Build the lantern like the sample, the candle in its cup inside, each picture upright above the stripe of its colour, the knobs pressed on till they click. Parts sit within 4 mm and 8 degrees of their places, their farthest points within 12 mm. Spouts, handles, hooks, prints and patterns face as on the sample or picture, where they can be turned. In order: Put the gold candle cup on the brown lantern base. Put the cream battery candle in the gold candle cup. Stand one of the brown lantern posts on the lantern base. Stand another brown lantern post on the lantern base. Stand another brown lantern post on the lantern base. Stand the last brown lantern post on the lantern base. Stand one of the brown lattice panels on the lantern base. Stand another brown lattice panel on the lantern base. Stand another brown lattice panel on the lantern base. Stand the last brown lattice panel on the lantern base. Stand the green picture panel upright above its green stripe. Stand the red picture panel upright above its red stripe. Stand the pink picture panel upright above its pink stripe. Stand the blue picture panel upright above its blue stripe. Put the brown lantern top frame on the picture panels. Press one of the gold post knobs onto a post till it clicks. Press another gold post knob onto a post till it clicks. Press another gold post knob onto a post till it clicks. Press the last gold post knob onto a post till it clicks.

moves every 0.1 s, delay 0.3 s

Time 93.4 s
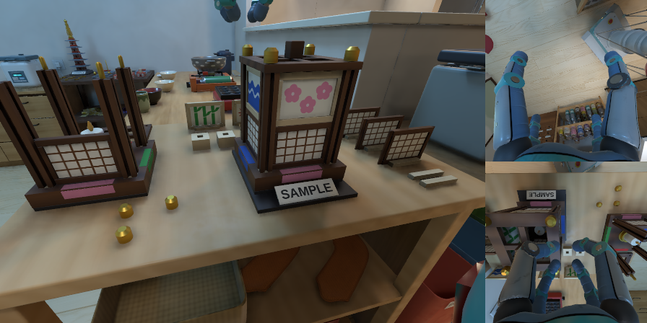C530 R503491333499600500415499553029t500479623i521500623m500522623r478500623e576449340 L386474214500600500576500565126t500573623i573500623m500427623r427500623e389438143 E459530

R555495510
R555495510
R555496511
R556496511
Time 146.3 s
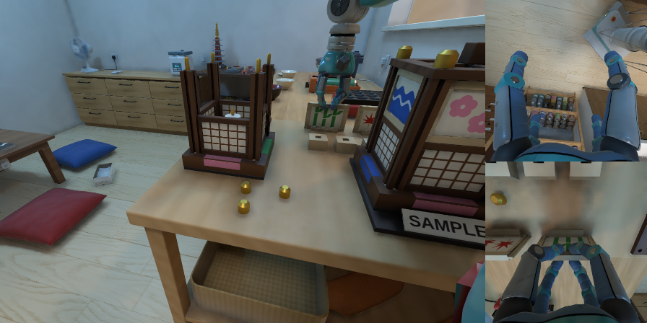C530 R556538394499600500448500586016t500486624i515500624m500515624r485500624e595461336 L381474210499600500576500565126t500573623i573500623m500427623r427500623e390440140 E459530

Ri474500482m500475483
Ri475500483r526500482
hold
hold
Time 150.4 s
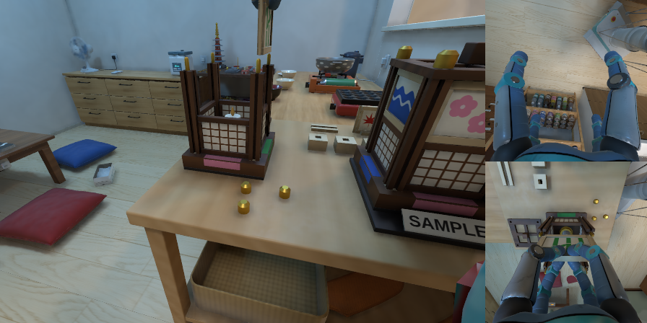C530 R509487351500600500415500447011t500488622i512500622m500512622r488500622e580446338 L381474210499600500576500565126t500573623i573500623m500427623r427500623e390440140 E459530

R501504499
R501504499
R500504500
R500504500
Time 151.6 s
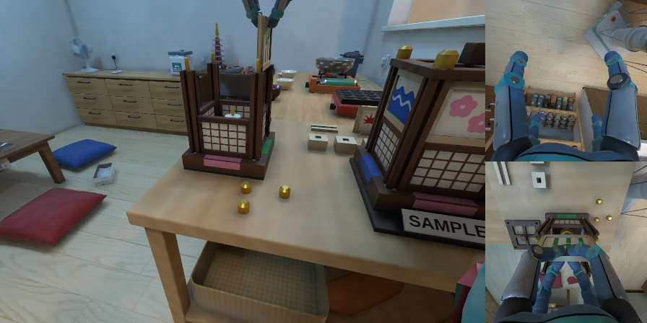C530 R509493352500600501415500447011t500488622i512500622m500512622r488500622e581448339 L381474210499600500576500565126t500573623i573500623m500427623r427500623e390440140 E459530

Ri475499482m499475482r526499482
R501499500i475499483m499475483r526499483
Ri475499483m499475483r526499482
Ri475499483m499475483r526499482
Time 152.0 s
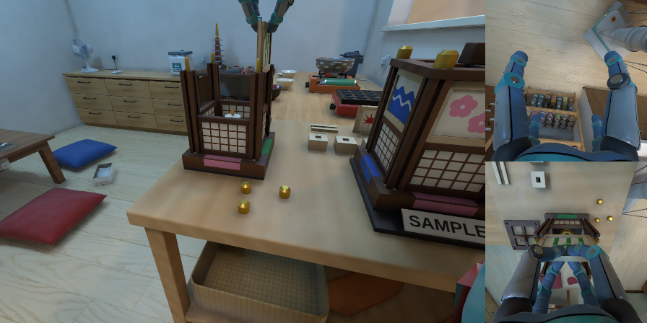C530 R509495351500600501415500447011t500488622i512500622m500512622r488500622e581449339 L381474210499600500576500565126t500573623i573500623m500427623r427500623e390440140 E459530

R500501499i475499483m499475483r526499482
R500507499i475499483m499475483r526499482
R500516499i475499483m499475483r526499482
R501526500501500501500i475499483m499475483r526499482
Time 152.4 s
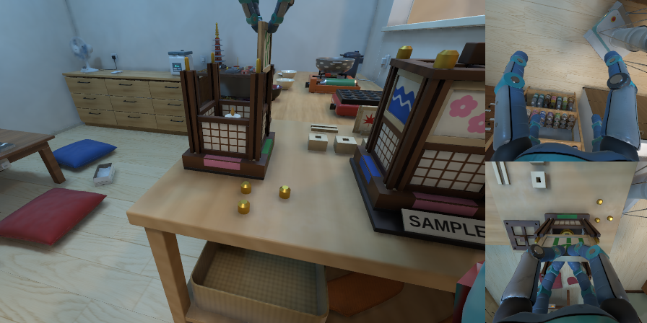C530 R509495352500600501415500447011t500488622i512500622m500512622r488500622e581449339 L381474210499600500576500565126t500573623i573500623m500427623r427500623e390440140 E459530

R501529500i475498483m499475483r526498482
R501525500i475498483m499475483r526498482
R500517499i475498483m499475483r526498482
R500510499i475498483m499475483r526498482
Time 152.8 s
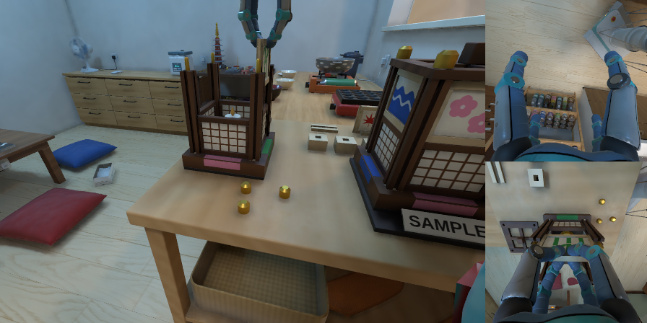C530 R509502352499600501415500448011t500488622i512500622m500512622r488500622e581451339 L381474210499600500576500565126t500573623i573500623m500427623r427500623e390440140 E459530

R500506499t500509495i486499492m499486492r514499492
Rt500501500i499500500m500499500r501500500
R501500500t500498500i501500500m500501500r499500500
Rt500497500i502500500m500502500r498500500
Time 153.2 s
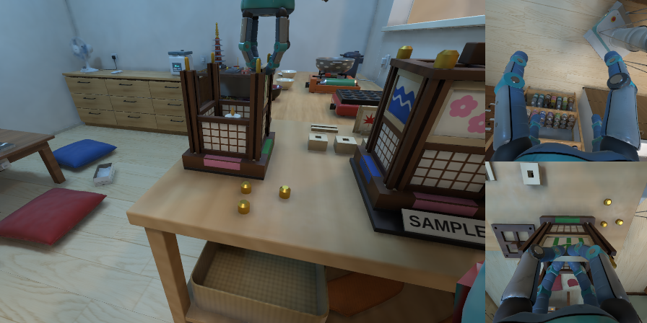C530 R509511352499600501415500448011t500488622i512500622m500512622r488500622e582454340 L381474210499600500576500565126t500573623i573500623m500427623r427500623e390440140 E459530

Rt500497499i503500499m500503499r497500499
hold
hold
R500492499i501500500
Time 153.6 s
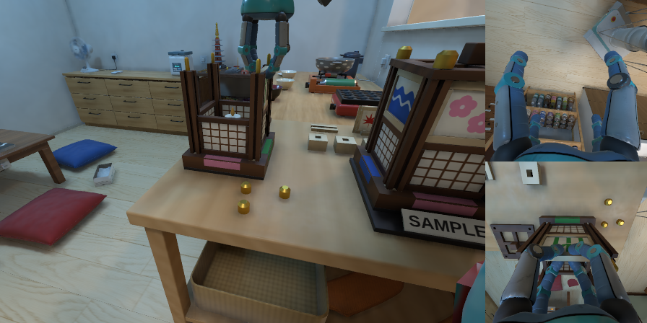C530 R509512352499600501415500448016t500485622i514500623m500515623r485500623e582455340 L381474210499600500576500565126t500573623i573500623m500427623r427500623e390440140 E459530

R501485500500501500500
R503479501500506500500t500499501i502500501m500501501r498500501e502489497
R507476502500511500500t500498501
R514480505500515500500i502500501m500502501
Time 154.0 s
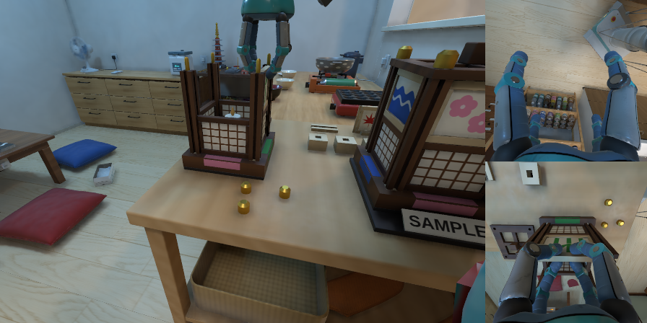C530 R509511352499600501415500448020t500484622i516500622m500517622r483500622e582454340 L381474210499600500576500565126t500573623i573500623m500427623r427500623e390440140 E459530

R521487509500518500500t500496501i504500501m500504501r496500501
R525495511500519500500r497500500
R527501510500518500500r497500500
R529505511500518500500
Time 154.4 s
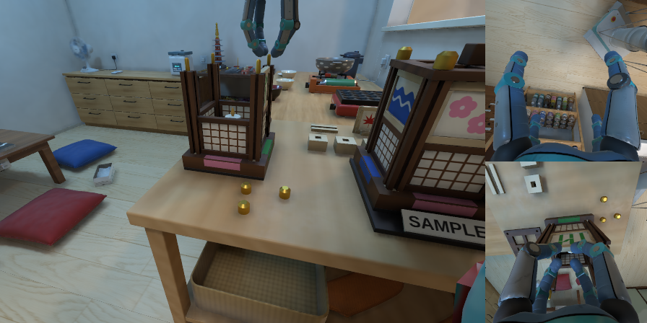C530 R512503353499600501408500461022t500482623i518500623m500518623r482500623e584451338 L381474210499600500576500565126t500573623i573500623m500427623r427500623e390440140 E459530

R532508513500518501500t500499500
R535511515500518501500
R537513515499518500500
R537513515499518500500
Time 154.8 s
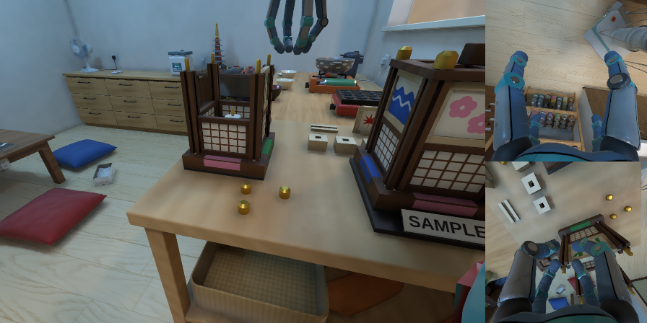C530 R524503358500600501401500488029t500479623i521500623m500521623r479500623e593450334 L381474210500600500576500565126t500573623i573500623m500427623r427500623e390440140 E459530

R536513515500518500500
R537514515500518500500
R537514515500518500500
R537513515500518500500
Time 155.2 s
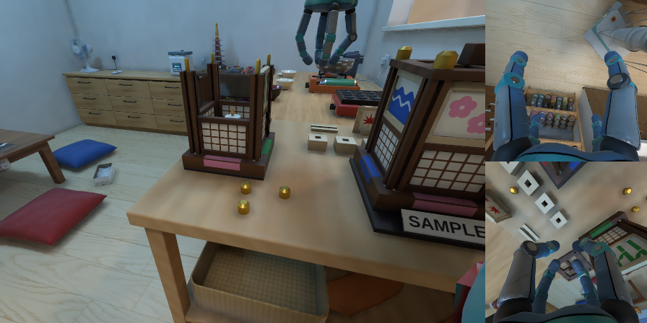C530 R539509365499600500401499515030t500478623i521500623m500521623r478500623e602450328 L381474210499600500576500565126t500573623i573500623m500427623r427500623e390440140 E459530

R537513515500518500500
R537513516500518500500
R536513515500518500500
R535513514500518500500
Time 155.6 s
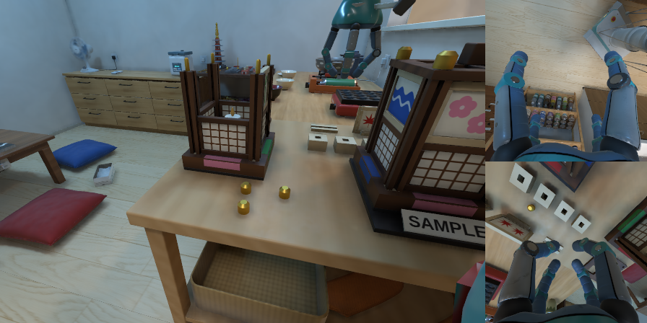C530 R555515372499600500409499542030t500478623i521500623m500521623r478500623e608449323 L381474210499600500576500565126t500573623i573500623m500427623r427500623e390440140 E459530

R533512514500518500500
R530511512500518500500
R526510511500518500500
R525510510500515500500
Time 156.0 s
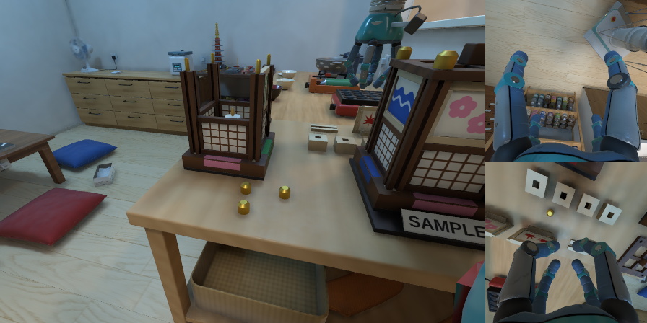C530 R570522379499600500424499565030t500478623i521500623m500521623r478500623e611449321 L381474210499600500576500565126t500573623i573500623m500427623r427500623e390440140 E459530

R523511509501510500500
R517511507501506500500
R508510504500503500500
R503506501
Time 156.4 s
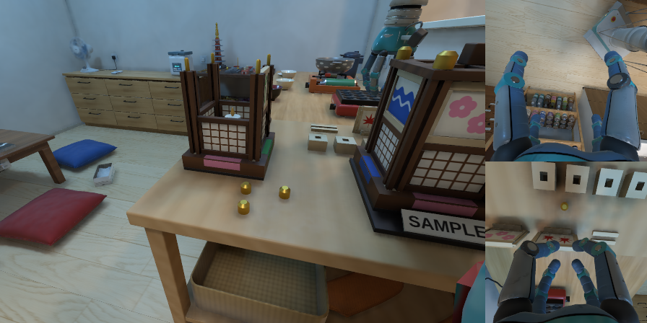C530 R582527385498600500443499583030t500478623i521500623m500521623r478500623e611451321 L381474210499600500576500565126t500573623i573500623m500427623r427500623e390440140 E459530

hold
hold
hold
hold
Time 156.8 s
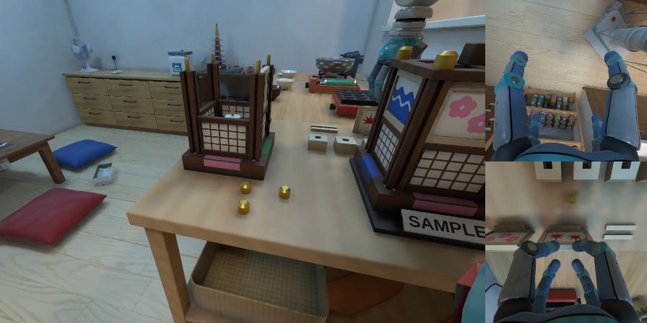C530 R587532387498600500449499586030t500478623i521500623m500521623r478500623e611452322 L381474210499600500576500565126t500573623i573500623m500427623r427500623e390440140 E459530

R500506499
R500514499t500504500i495500500m500496500r504500500
R500516499t500505500m500495500r505500500
R501512499t500505500i494500500m500495500r505500500
R501506499t500505500i494500500m500494500r505500500
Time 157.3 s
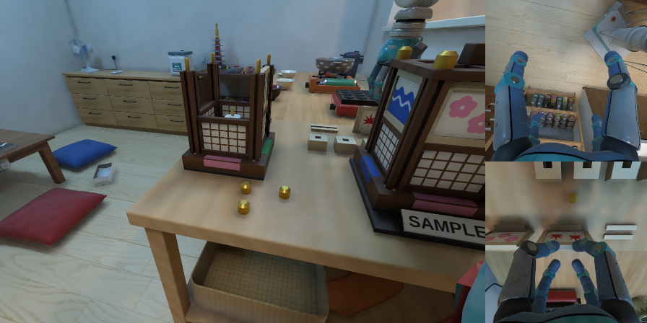C530 R587533387498600500449499586030t500478623i521500623m500521623r478500623e611452322 L381474210499600500576500565126t500573623i573500623m500427623r427500623e390440140 E459530

Rt500505500i494500500m500494500r505500500
Rt500505500i494500500m500494500r505500500
Rt500501499i497500499m500498499r502500499
Rt500508496i487500493m500487493r512500494
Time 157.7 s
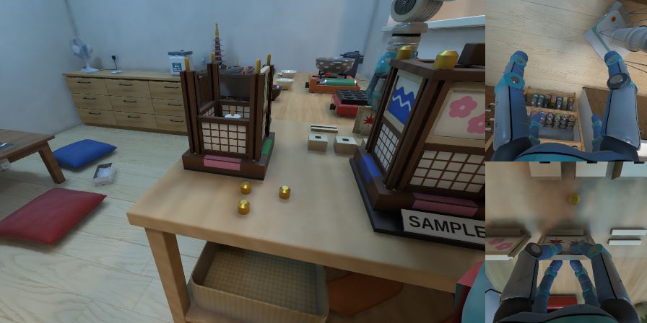C530 R587538386498600500449499586020t500484623i516500624m500517623r483500623e610454324 L381474210499600500576500565126t500573623i573500623m500427623r427500623e390440140 E459530

Rt500515491i477500485m500477485r522500486
R500498500t500520488i471500479m500471480r528500481
R500493500t500518488m500473481r526500482
R499487500
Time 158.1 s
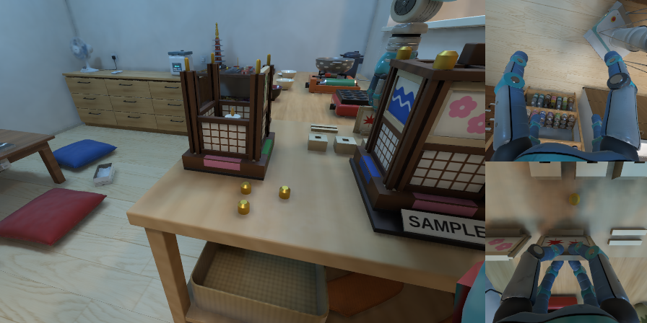C530 R587538386498600500449499586014t500487623i513500624m500514623r486500623e610454324 L381474210499600500576500565126t500573623i573500623m500427623r427500623e390440140 E459530

R497478500t500517489i473500481
R491469500
R479465500
R468465500
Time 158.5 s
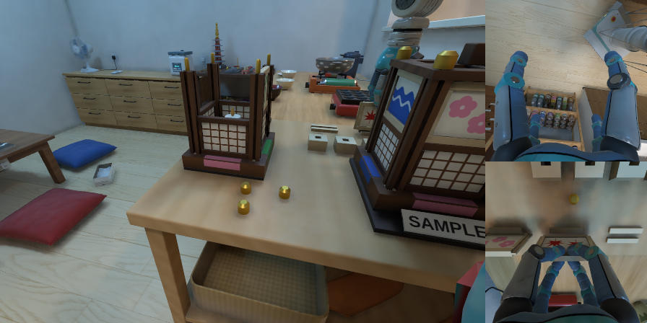C530 R587535386498600500449499586011t500488622i512500623m500513623r487500622e610453323 L381474210499600500576500565126t500573623i573500623m500427623r427500623e390440140 E459530

R460468500
R456472500
R453475500e483500514
R452476499e480498515
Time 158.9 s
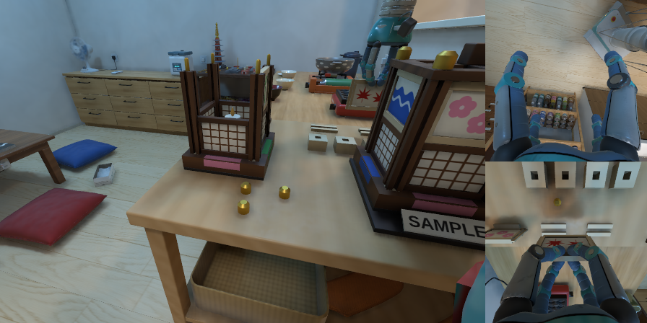C530 R576520387498600500448499586011t500488622i512500623m500513622r487500622e610451322 L381474210499600500576500565126t500573623i573500623m500427623r427500623e390440140 E459530

R453476497
R453477495
R454477494
R454476492
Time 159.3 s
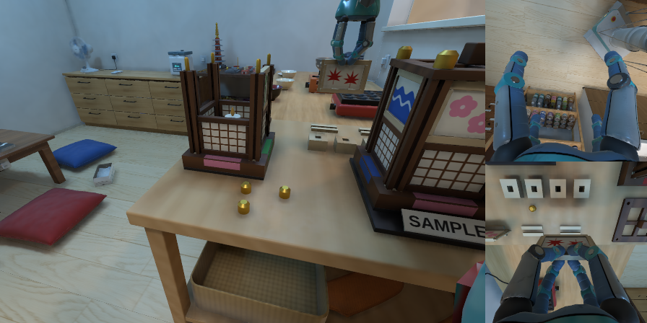C530 R556509386499600500448499586010t500488622i511500623m500512622r488500622e603451328 L381474210499600500576500565126t500573623i573500623m500427623r427500623e390440140 E459530

R454476489
R454476487
R455476485
R456477484e470491508
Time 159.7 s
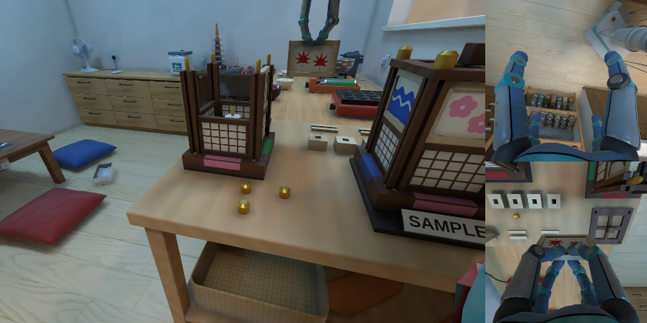C530 R535499383499600500448500586010t500488622i511500623m500512622r488500622e593450335 L381474210499600500576500565126t500573623i573500623m500427623r427500623e390440140 E459530

R455477483
R456479482
R460485483
R466492486
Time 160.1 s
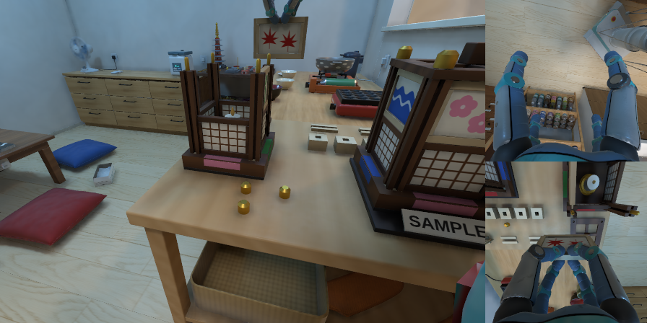C530 R515489376499600500448500586010t500488622i511500623m500512622r488500622e580448339 L381474210499600500576500565126t500573623i573500623m500427623r427500623e390440140 E459530

R479501491
R492507496500499501500
R500506499
hold
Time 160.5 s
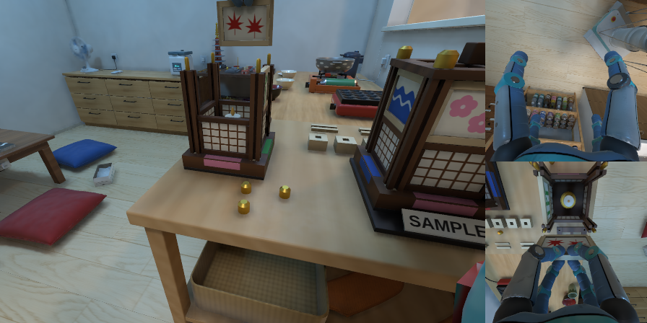C530 R499484369499600500448500585010t500488622i511500623m500512622r488500622e566446341 L381474210499600500576500565126t500573623i573500623m500427623r427500623e390440140 E459530

hold
hold
hold
R501500500
R500501499500501501500
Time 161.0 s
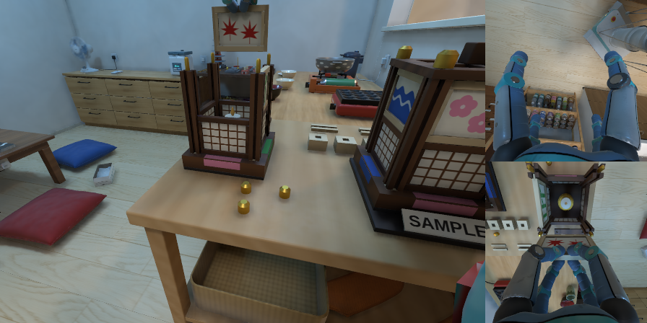C530 R498487369498600500447500585010t500488622i511500623m500512622r488500622e565447342 L381474210499600500576500565126t500573623i573500623m500427623r427500623e390440140 E459530

R500502499i473500480m501474482r524500483
R501503499
R501503500
R500503500
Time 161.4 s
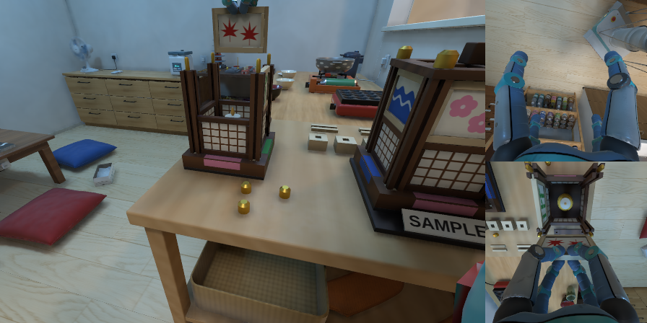C530 R498487369498600499448499586010t500488622i511500623m500512622r488500622e566447342 L381474210499600500576500565126t500573623i573500623m500427623r427500623e390440140 E459530

R500504499
R501504499
R501503499
R501504499
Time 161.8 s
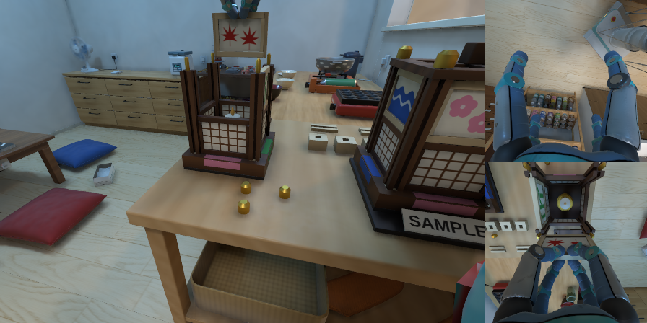C530 R498489369497600499448499586010t500488622i511500623m500512622r488500622e566448342 L381474210499600500576500565126t500573623i573500623m500427623r427500623e390440140 E459530

R500504500
R500504500
R500503499
R501503499
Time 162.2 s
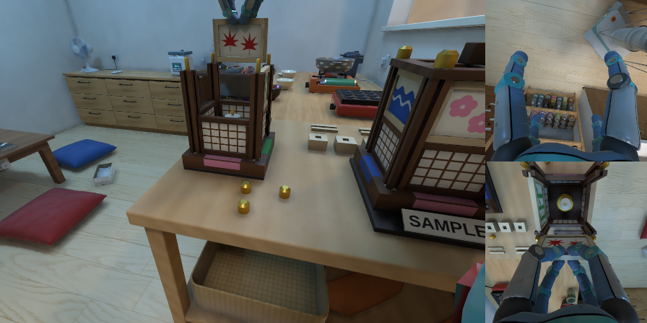C530 R498492369498600499448499586010t500488622i511500623m500512622r488500622e567449342 L381474210499600500576500565126t500573623i573500623m500427623r427500623e390440140 E459530

hold
hold
hold
R501504499
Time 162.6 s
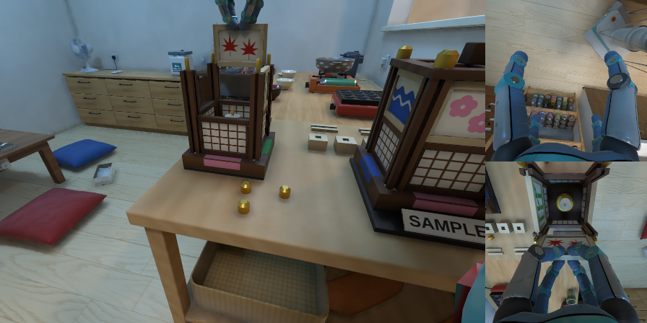C530 R498494369497600499448499586010t500488622i511500623m500512622r488500622e567450342 L381474210499600500576500565126t500573623i573500623m500427623r427500623e390440140 E459530

R501512499
R501522500e502506501
R500529500i473501480m501474482r524501484e501509502
R500528500e502511502
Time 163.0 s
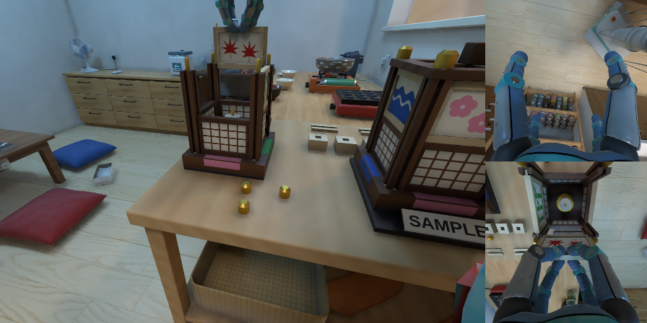C530 R498496369498600499448499586010t500488622i511500623m500512622r488500622e567450342 L381474210499600500576500565126t500573623i573500623m500427623r427500623e390440140 E459530

R501522499e501509502
R501514499e501505501
R500507499t500513493i479501486m501480488r519501489
R500503500t500504498i492500496m500493497r507500497
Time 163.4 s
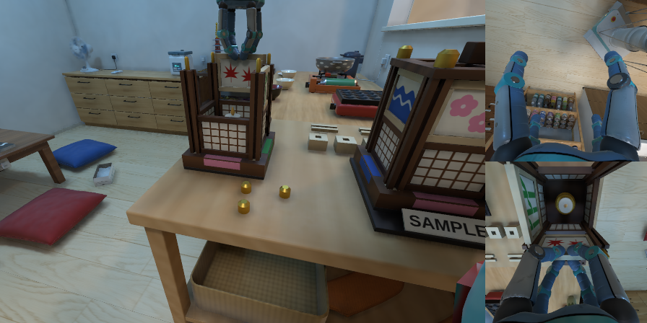C530 R498507369498600499448499586010t500488622i511500623m500512622r488500622e568454343 L381474210499600500576500565126t500573623i573500623m500427623r427500623e390440140 E459530

Rt500499500i501500500m500501500r499500500
Rt500498500i502500500m500502500r498500500
R501500499t500497500i503500500m500503500r497500500
Rt500497499i503500499m500503499r497500499
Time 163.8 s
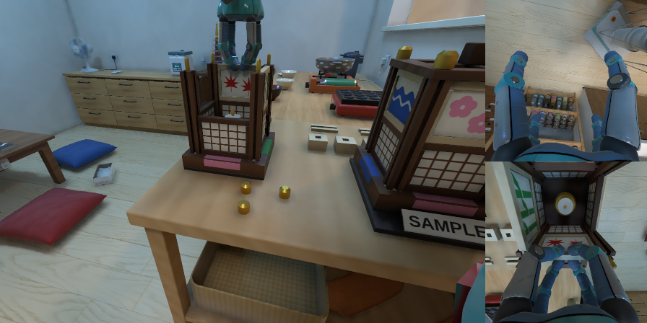C530 R498511369497600500448499586012t500488622i512500623m500513623r487500622e568455343 L381474210499600500576500565126t500573623i573500623m500427623r427500623e390440140 E459530

hold
R500498500
R500493500m500501500r499500500
R500485499t500499501i502500501r499500501
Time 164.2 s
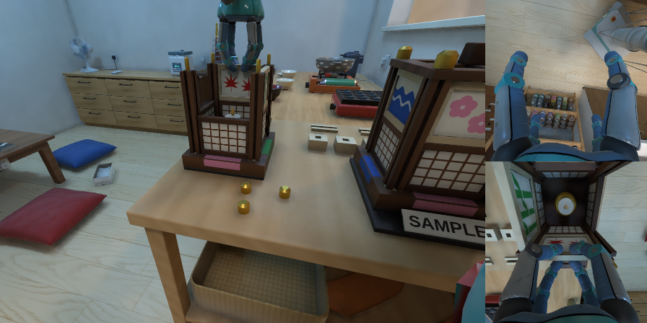C530 R498511369497600499448499586019t500484622i516500623m500516622r484500622e568456343 L381474210499600500576500565126t500573623i573500623m500427623r427500623e390440140 E459530

R501473499t500498501i502500501m500501501r499500501
R505464500i502500501m500502501r499500501
R520466501r499500501
R536474502t500497500i504500500m500504500r497500500
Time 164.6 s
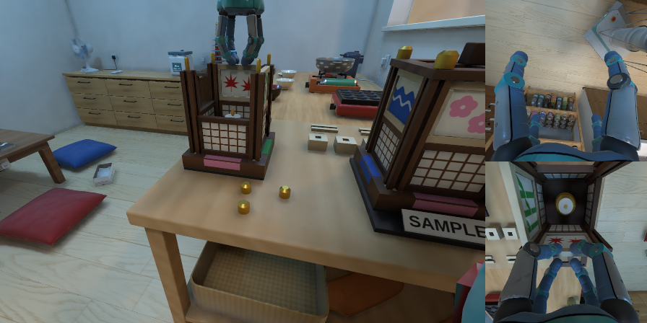C530 R498507369498600499448499586021t500483622i517500623m500517622r482500622e568455343 L381474210499600500576500565126t500573623i573500623m500427623r427500623e390440140 E459530

R547490503r497500500
R551504503t500497501
R552511503
R552514503
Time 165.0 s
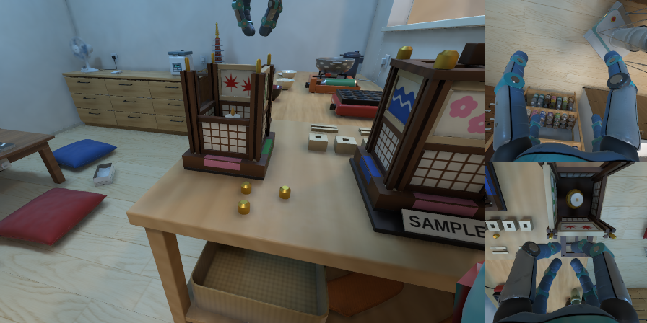C530 R509495370497600500448499586026t500480623i519500623m500520623r481500623e574450341 L381474210499600500576500565126t500573623i573500623m500427623r427500623e390440140 E459530

R551515503500500499500
R551515503
R551515504
R552515504
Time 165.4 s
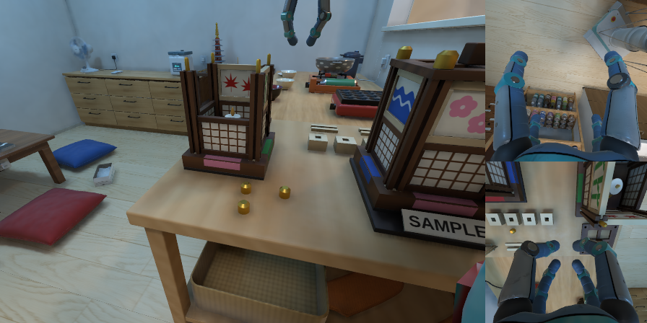C530 R531501372497600500448499586030t500478623i522500623m500522623r479500623e593450334 L381474210500600500576500565126t500573623i573500623m500427623r427500623e390440140 E459530

R552515503
R551514503
R551514503
R551515503
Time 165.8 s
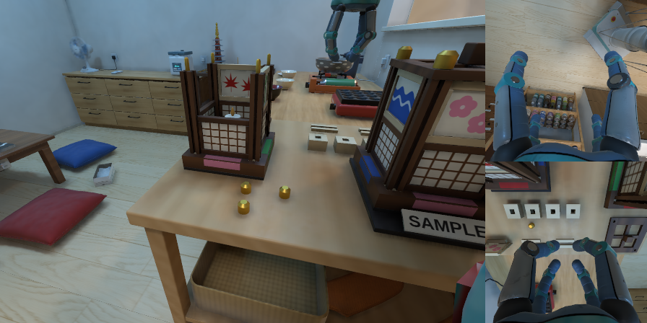C530 R554508374498600500448499586030t500478624i522500623m500522623r479500623e606449325 L381474210499600500576500565126t500573623i573500623m500427623r427500623e390440140 E459530

R550515503
R551515503
R551514503500500499500
R551514504e507502492
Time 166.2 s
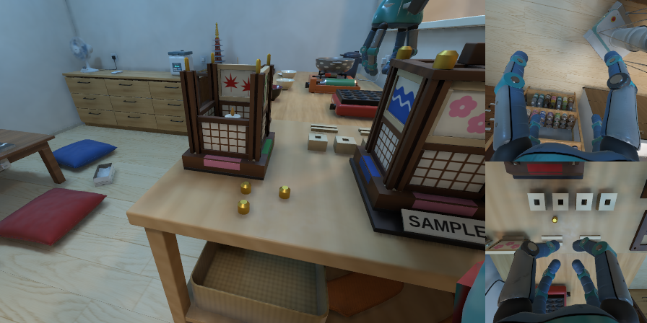C530 R576515376498600500448499586030t500478624i522500623m500522623r479500623e614446316 L381474210499600500576500565126t500573623i573500623m500427623r427500623e390440140 E459530

R551515504
R550516504
R546516502
R537514502
